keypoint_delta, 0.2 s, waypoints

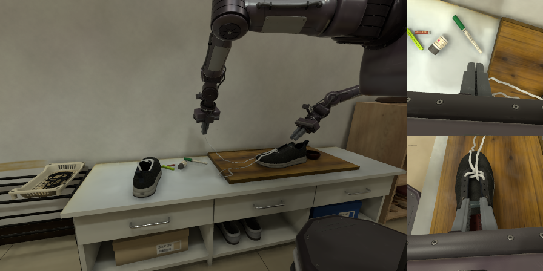R 477 253 973, -72 65 -26, -34 0 94, 14. L 8 214 900, -9 91 40, 91 -8 40, 1. Base. Camera 808, 1 25 97, 100 -2 0

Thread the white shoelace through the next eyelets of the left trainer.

R502499500495500511504500485 L493536498522501496528500507 B500500500
